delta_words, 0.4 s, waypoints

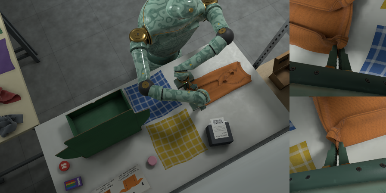R 262 1381 487, 14 98 13, 88 -19 44, 6. L 192 1380 608, 24 97 -4, -87 20 -44, 6. Base. Camera 2210, -4 93 37, 100 5 0

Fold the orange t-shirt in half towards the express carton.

R right 6 up 30 away 3 tipnear 1 tipleft 2 open 1 L right 7 up 29 away 4 tipnear 1 tipleft 3 open 1 B500500500
